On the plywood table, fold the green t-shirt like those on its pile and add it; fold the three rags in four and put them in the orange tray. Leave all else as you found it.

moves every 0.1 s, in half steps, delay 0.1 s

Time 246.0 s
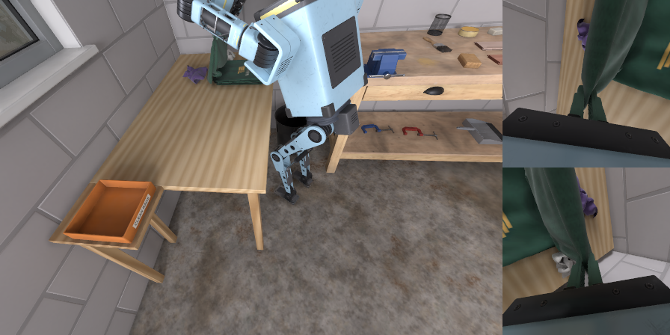C551 R450605620437577508424436509008e561574625 L443605563436577508576564491009e438552494

R535532491499500498500 L535530491
R534530492 L535530489
R529526492 L531528491e506502513
R525522493 L527522492499500498500e512490512
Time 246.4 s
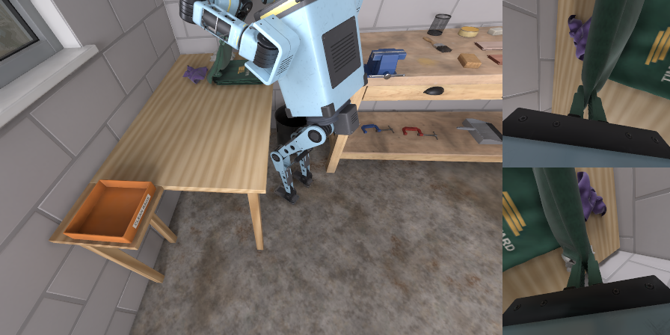C551 R457612618437578507423437509008e568577628 L451612561437577507577563491009e439555497

R520516496e518500505 L520514496e513484510
R514512498 L514512496e509486505
L507506497e506492504
R502504499 Le503496501
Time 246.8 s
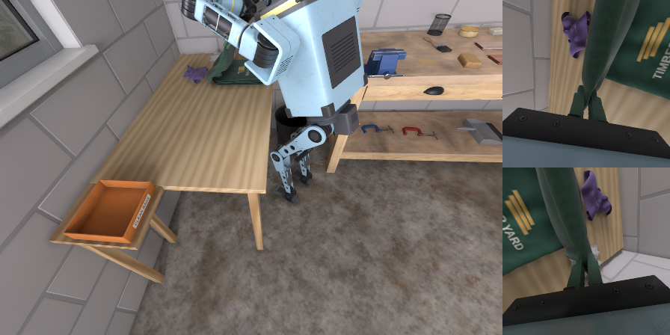C551 R462616617437578507423437509008e573578629 L455616559438578507577563491009e441552500

R499500498502500499500
hold
R500498500500500500500
hold
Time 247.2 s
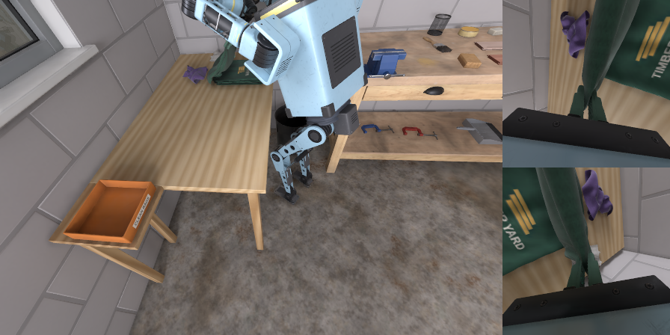C551 R462616617438578508423437509008e572578629 L455616559438578507577563491009e441552500

hold
hold
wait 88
R511502500 L510502498
R524504496 L524504496
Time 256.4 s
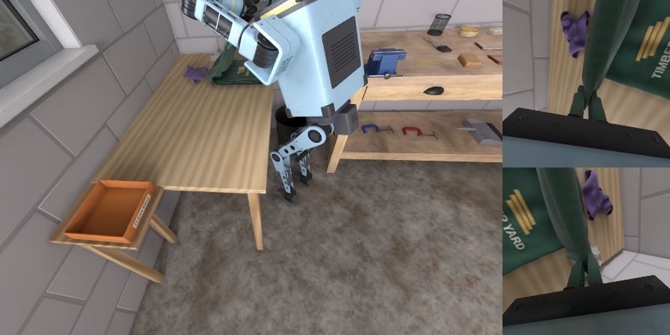C551 R462616617438578507423437509008e573578629 L455616559438578507577563491009e441552500

R537506495 L537506495500500500500
R543508494499500498500 L545508493
R548512494 L547512492499500498500
R547516492 L547514492
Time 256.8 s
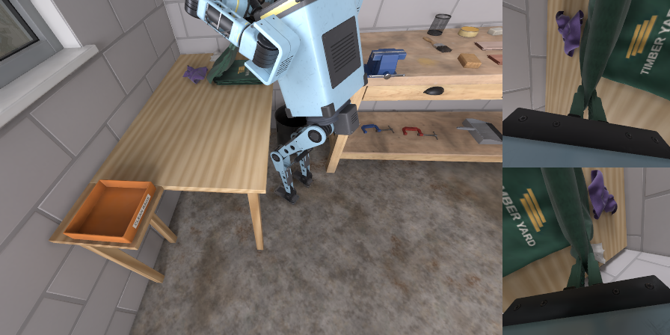C551 R470617616438578507422438509008e579578631 L464618558438578507577563491009e444552503

R545518493 L545516493e527490527
R546518495 L548518494499500498500e533476525
R546520495499500498500 L545520493e532488528
R543524494 L543524494499500498500e523504527
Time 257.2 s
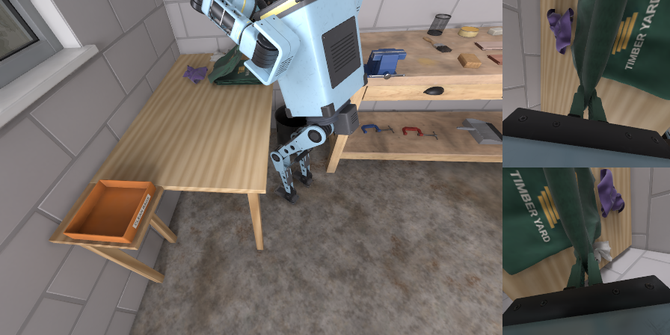C551 R480621614438578507422438509008e588580632 L474621557439579507578562491009e449550509

R540526496501500497500 L541528495e522512530
R538530496500500496500 L540530496501500497500e519518529
R536530497 L538530496e518516527
R535534495 L535532495498500496500
